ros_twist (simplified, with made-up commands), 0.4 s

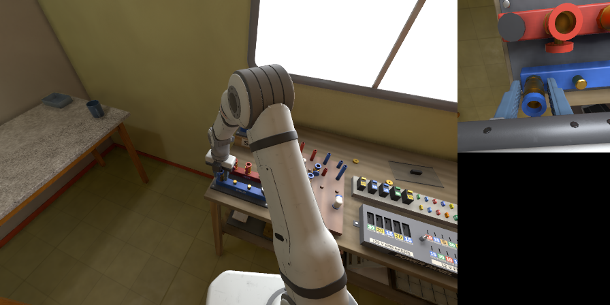R 545 231 39, 0 0 -100, -31 -95 0, 36. Base. Camera 4 156 743, 69 5 -72, 8 -100 0

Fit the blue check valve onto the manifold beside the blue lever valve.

twist: {linear: {x: 0.000, y: -0.007, z: 0.121}, angular: {x: -0.02, y: 0.00, z: 0.02}}
gripper: {position: 0.039}
cmd_vel: {linear: {x: 0.000, y: 0.000}, angular: {z: 0.000}}
